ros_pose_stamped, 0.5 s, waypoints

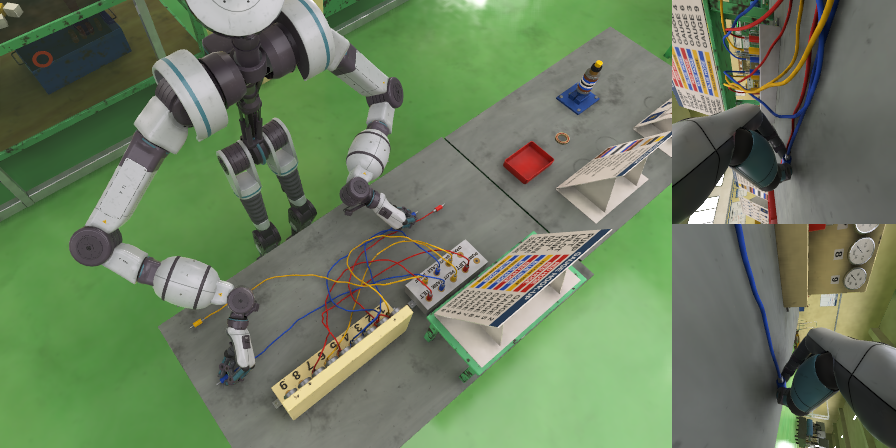R 553 -542 17, 3 -80 -60, 100 -2 8, 0, tips 20 45 151, 25 74 154, 9 55 84. L 483 293 18, 9 79 -61, -100 6 -7, 0, tips 21 -45 152, 24 -74 154, 9 -54 87. Base. Camera 1021 -468 1580, -38 30 -88, 62 78 0
right_pose: {position: {x: 0.5535, y: -0.5417, z: 0.0168}, orientation: {x: 0.651, y: 0.613, z: -0.295, w: 0.337}}
right_gripper: {position: 0.0000}
right_thumb: {thumb_x: 0.0202, thumb_y: 0.0451, thumb_z: 0.1511}
right_index: {index_x: 0.0246, index_y: 0.0742, index_z: 0.1538}
right_middle: {middle_x: 0.0090, middle_y: 0.0546, middle_z: 0.0842}
left_pose: {position: {x: 0.4830, y: 0.2928, z: 0.0176}, orientation: {x: -0.625, y: 0.642, z: 0.281, w: 0.344}}
left_gripper: {position: 0.0000}
left_thumb: {thumb_x: 0.0208, thumb_y: -0.0447, thumb_z: 0.1517}
left_index: {index_x: 0.0243, index_y: -0.0740, index_z: 0.1541}
left_middle: {middle_x: 0.0086, middle_y: -0.0543, middle_z: 0.0870}
base: {forward: 0.0000, left: 0.0000, turn_left: 0.000}

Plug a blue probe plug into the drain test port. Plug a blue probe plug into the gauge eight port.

right_pose: {position: {x: 0.5423, y: -0.5074, z: 0.0868}, orientation: {x: 0.744, y: 0.571, z: -0.207, w: 0.279}}
right_thumb: {thumb_x: 0.0233, thumb_y: 0.0604, thumb_z: 0.1460}
right_index: {index_x: 0.0278, index_y: 0.0532, index_z: 0.1459}
right_middle: {middle_x: 0.0089, middle_y: 0.0557, middle_z: 0.0786}
left_pose: {position: {x: 0.4783, y: 0.3029, z: 0.0876}, orientation: {x: -0.691, y: 0.640, z: 0.199, w: 0.270}}
left_thumb: {thumb_x: 0.0239, thumb_y: -0.0621, thumb_z: 0.1459}
left_index: {index_x: 0.0277, index_y: -0.0523, index_z: 0.1463}
left_middle: {middle_x: 0.0086, middle_y: -0.0545, middle_z: 0.0792}
base: {forward: -0.0005, left: -0.0001, turn_left: 0.000}
